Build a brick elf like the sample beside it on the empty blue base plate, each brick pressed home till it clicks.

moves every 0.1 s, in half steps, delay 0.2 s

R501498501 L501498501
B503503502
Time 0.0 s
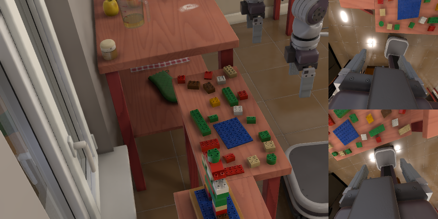C541 R556685551500600500497500600094e594572570 L573678468500600500497500600094e608562484

B511510505
B522519510
B532528515
B539535519
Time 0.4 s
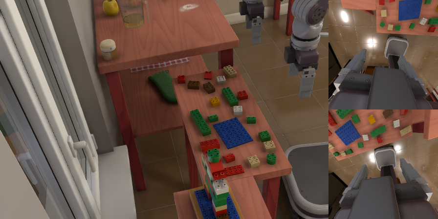C541 R553684546500600500496500600094e589572565 L571677463499600500495500600094e604562479

B543539522
B544541522
B542539521
B538534519
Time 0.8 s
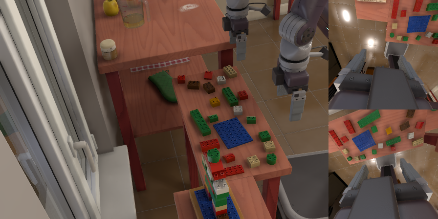C541 R534685521500600500489500599094e571572544 L558678439500600500489500599094e591562459

B531527515
B521519510
B510509505
hold
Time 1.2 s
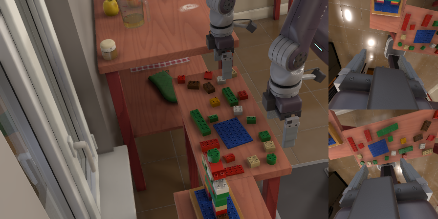C541 R522685502500600501485499599094e559572527 L550679422500600501484500599094e583562443

hold
hold
hold
hold
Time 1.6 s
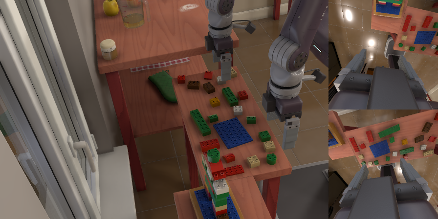C541 R523684503500600500485500599094e558572526 L551678423500600500484500599094e583562442

hold
hold
hold
R504498504
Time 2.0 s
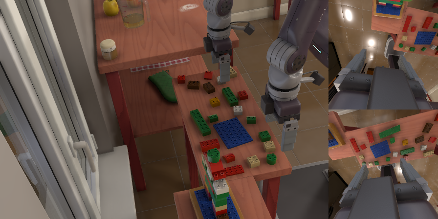C541 R522685501500600500485500599094e558572526 L550678421500600500484500599094e582562442

R501498501500500500460
R497506508500502500460
R495514521500504500460
R490530542500506500484
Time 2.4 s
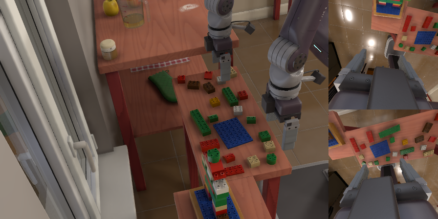C541 R522685502500600500485500599076e558572526 L550678422500600500484500599094e582562442

R481544563499508501500
R477554575499512501500
R474560581500514500500
R472562582501514501500
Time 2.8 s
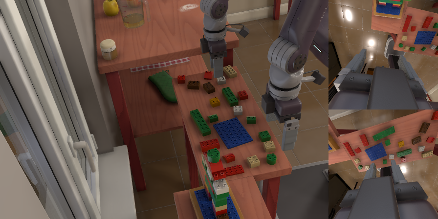C541 R518694514500600500491500600044e551577531 L550678422500600500484500599094e582562442

R474560581501512501500
R475560582501512501500
R475560582501514501500
R472560582500514503500
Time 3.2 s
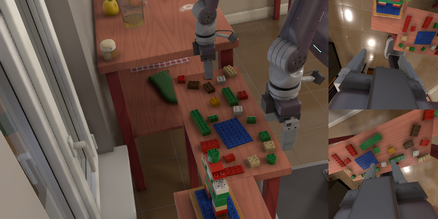C541 R512708531501600500501500600044e540587540 L550678422500600500484500599094e582562442

R473562584500512503500
R475562582501512501500
R475560582501514501500
R474560581501514501500
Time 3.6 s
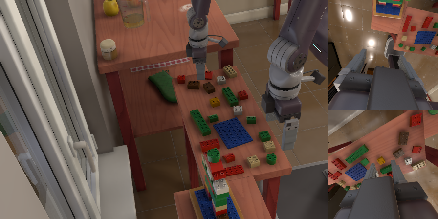C541 R507722549501600499511501599044e532599551 L550678422500600500484500599094e582562442

R475560577501514501500
R479556566501512501500
R483550550501508501500
R490540531501506501500
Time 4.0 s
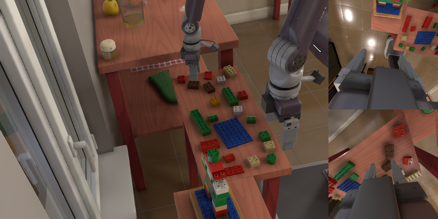C541 R501735565501600499521501598044e528613563 L550678422500600500484500599094e582562442

R497526514
R500512503501502501500
R500504500
hold
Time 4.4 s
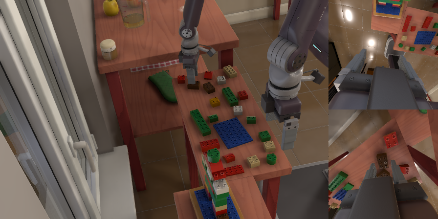C541 R500741569501600500524500597044e527620566 L550678422500600500484500599094e582562442

hold
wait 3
R503496500
hold
hold
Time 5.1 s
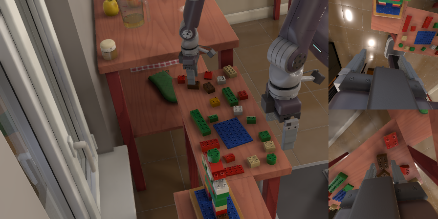C541 R500742569500600500524500597044e527620566 L550678422500600500484500599094e582562442

R503508497
R503518497
R503524497
R501524499
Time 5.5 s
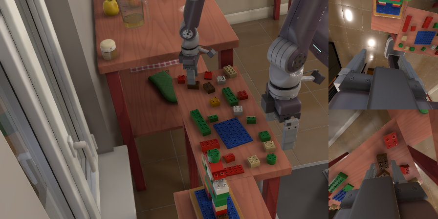C541 R500743568500600500524500597044e527622566 L550678422500600500484500599094e582562442

R503520500
R501512501
hold
R501500501
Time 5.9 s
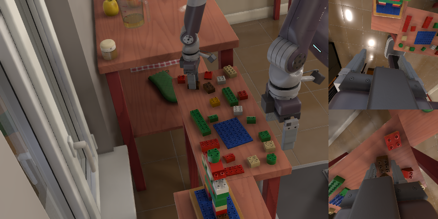C541 R500748568501600500524500597044e527626566 L550678422500600500484500599094e582562442

R503500500500500503460
R501498499500500500460
R500498500500500500467
hold
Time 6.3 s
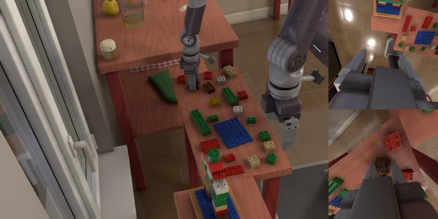C541 R500749568500600500524500597033e527626566 L550678422500600500484500599094e582562442

R503496500
R503482497
R503470486500502500500
R506468454500512500500
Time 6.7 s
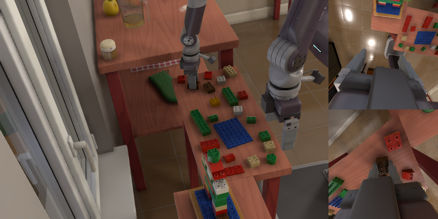C541 R500748568500600500524500597030e527625565 L550678422500600500484500599094e582562442

R510472418500524500500
R512480400500532500500
R514488393499536499500
R518494392499536499500
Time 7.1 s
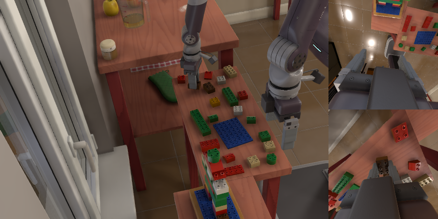C541 R501742556499600501536500593030e527619554 L550678422500600500484500599094e582562442

R522494393497534500500
R532494395499536501500
R540496399499536501500
R549498402499536499500
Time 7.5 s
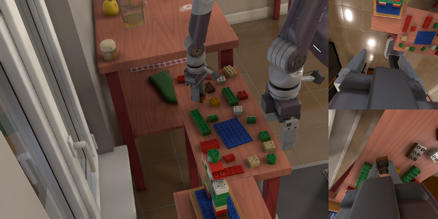C541 R505741533500600500559500581030e530617537 L550678422500600500484500599094e582562442

R556498404499536499500
R562498408497536500500
R565498411497534500500
R566500415499534499500
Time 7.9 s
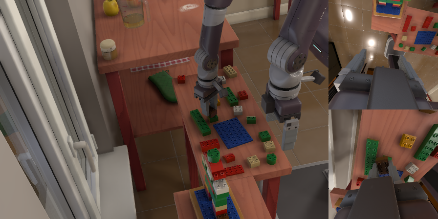C541 R516740512500600501579500562030e537616520 L550678422500600500484500599094e582562442

R565502420499534499500
R557506429497530500500
R545512445499524501500
R527516467500514500500
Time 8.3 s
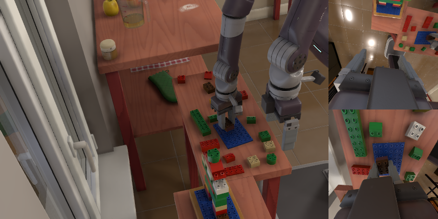C541 R529740494500600501591500540030e547617507 L550678422500600500484500599094e582562442

R512516486499506499500
R504510499
R501502501
hold
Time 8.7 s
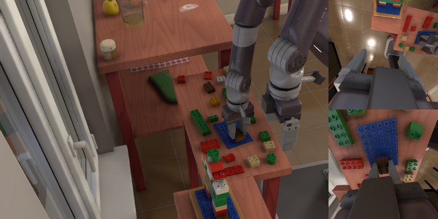C541 R534744487500600500595500532030e550620503 L550678422500600500484500599094e582562442

hold
R501504501
R503508503
R501508504
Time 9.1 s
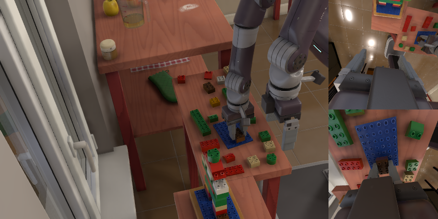C541 R534745487500600500595500532030e550621503 L550678422500600500484500599094e582562442

R500508503
R501508501
R501510501
R501516501
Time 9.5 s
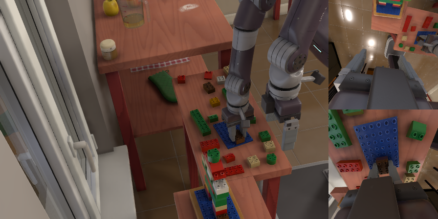C541 R534746488500600500595500532030e549622503 L550678422500600500484500599094e582562442

R501518501
R501518501
R501522501
hold
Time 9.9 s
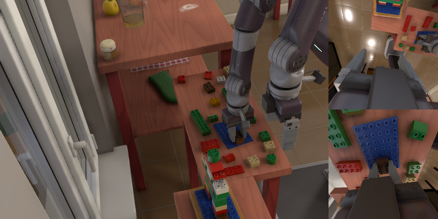C541 R534747488500600500595500532030e549624503 L550678422500600500484500599094e582562442

R501520501
R501510501
R503502503
R503498503
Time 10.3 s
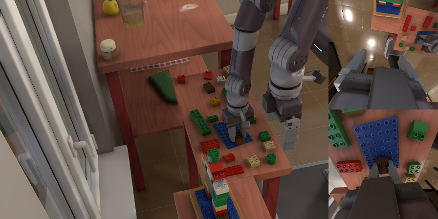C541 R534747487500600500595500532030e549623503 L550678422500600500484500599094e582563442

hold
hold
hold
hold
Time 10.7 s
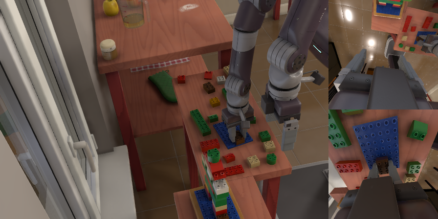C541 R534747488500600500595500532030e550623503 L550678422500600500484500599094e582562442

hold
R500498503
hold
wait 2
R501498501500500500520
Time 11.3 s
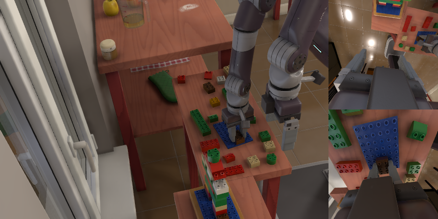C541 R534747488500600500595500532030e549623503 L550678422500600500484500599094e582562442

hold
hold
hold
R501492504
R500480508
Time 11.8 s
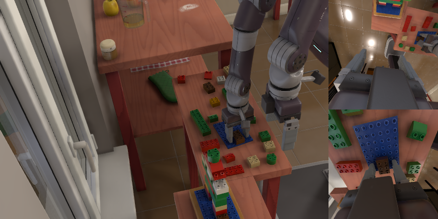C541 R534747488500600500595500532050e549623503 L550678422500600500484500599094e582562442

R487472528500492500500
R470472559500480500500
R458480584500470500500
R454488596500464500500
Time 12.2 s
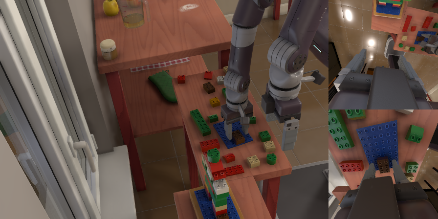C541 R532743492500600500593500536050e546618508 L550678421500600500484500599094e582562442

R454492598501464501517
R451494598501464501500
R451494598500462500500
R451494598500464500500
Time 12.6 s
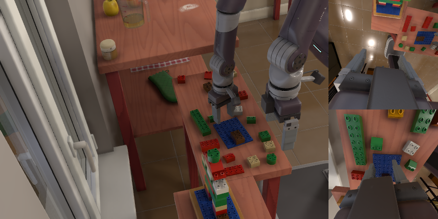C541 R522740512500600500581500559064e537615523 L550678422500600500484500599094e582562442

R453494600501464501500
R453494600501464501500
R451492598501464501500
R451492598503462500500
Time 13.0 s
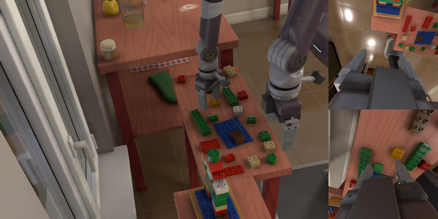C541 R511739533500600499562501578067e530615541 L550678422500600500484500599094e582562442

R451494598503462500500
R451494598501464501500
R453494597501464501500
R452494595501464501500
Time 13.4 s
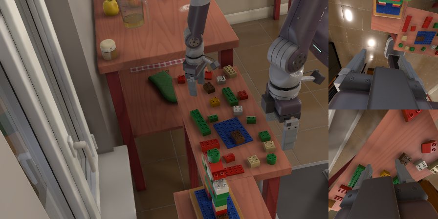C541 R501738553500600499538501592067e527616557 L550678422500600500484500599094e582562442

R458500587503468500500
R464508573503472500500
R475514550501480501500
R489516524501488501500
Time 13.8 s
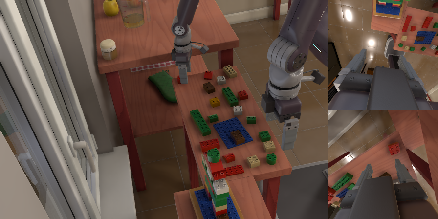C541 R492738571500600499517501599067e527620567 L550678422500600500484500599094e582562442

R498514507501492501500
hold
hold
hold
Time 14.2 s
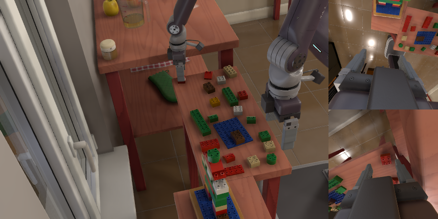C541 R488741577500600500505500600067e527625571 L550678422500600500484500599094e582562442

hold
hold
R501498499
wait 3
R501508499
R501520499
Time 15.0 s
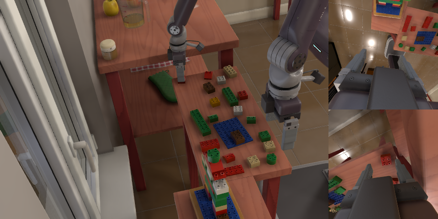C541 R488741577499600500505500600067e527625571 L550678422500600500484500599094e582562442

R501526499
R501524501500502500500
R503520500
R500514500500500500500
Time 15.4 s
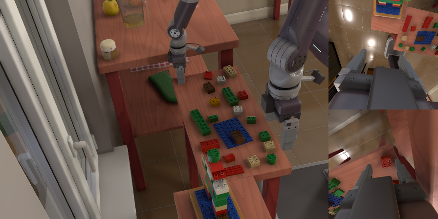C541 R488746577500600500505500600067e526631571 L550678422500600500484500599094e582562442

hold
R500500500
hold
R503498500500500500460
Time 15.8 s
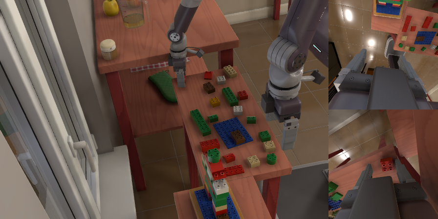C541 R488749577500600500506500600067e526633571 L550678422500600500484500599094e582562442

R503498500500500500460
R503498500500500500460
R503498500500500500490
R501490499500500500490
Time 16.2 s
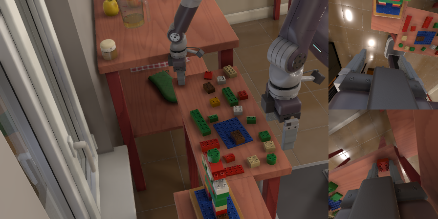C541 R488749577500600500506500600030e526633571 L550678422500600500484500599094e582562442

R503478494500500500490
R514468477500506500500
R531468445500520500500
R543474420500530500500
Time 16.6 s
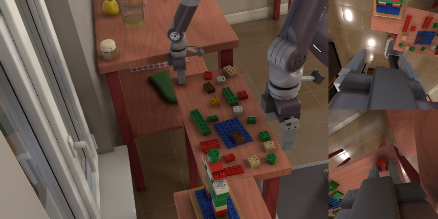C541 R489746576500600500506500600030e526628569 L550678422500600500484500599094e582562442

R550482409500534500500
R551488405499536499500
R551492405499538499500e502474431 Le500500500
R551492405499538499500
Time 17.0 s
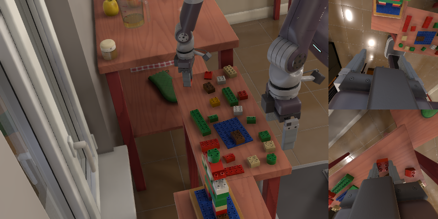C541 R498741559499600501528499596030e527619556 L550678422500600500484500599094e582562442

R551492405497538500500
R551492405497538500500
R551492405500538500500
R551492405500536500500
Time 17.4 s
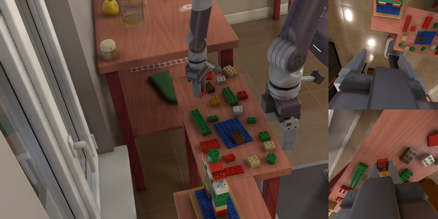C541 R508739538500600500554500584030e530615540 L550678422500600500484500599094e582562442

R551490405497536500500
R553492406499538499500
R551492405499538499500
R550492403497536500500
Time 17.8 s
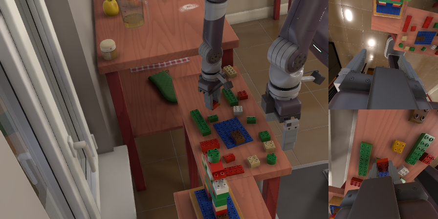C541 R517738520499600501573500569030e535613528 L550678422500600500484500599094e582562442

R550492406497536500500
R545496416499534499500
R537504431500528500500
R526510452500520500500
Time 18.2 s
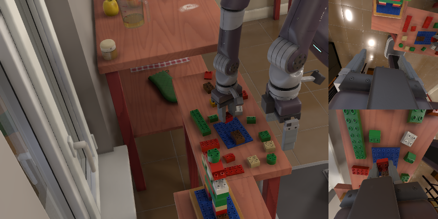C541 R529736498500600500590500543030e546612509 L550678422500600500484500599094e582562442

R512516475
R505514493497504500500
R503506500
hold
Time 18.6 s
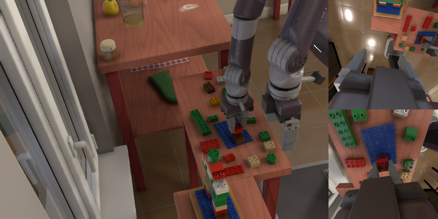C541 R533739489500600501595500532030e549615504 L550678422500600500484500599094e582562442

hold
R501502501
R500506503
R500506503
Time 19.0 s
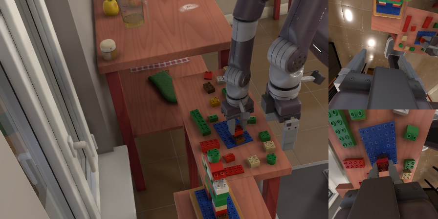C541 R534740489500600500595500531030e549616504 L550678422500600500484500599094e582562442

R500506503
R503510503
R503512503
R501520501
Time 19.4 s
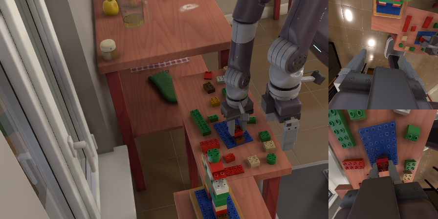C541 R533741489500600500595500531030e549617504 L550678422500600500484500599094e582562442

R501524501
R501526501
R503524503
R503516503
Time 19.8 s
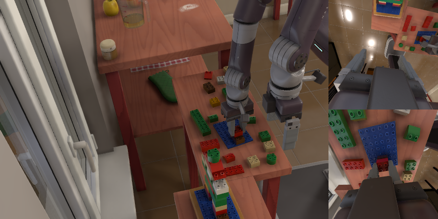C541 R533741489500600501595500531030e549618504 L551678422500600500484500599094e582562442

R503508503
R503506503
hold
hold
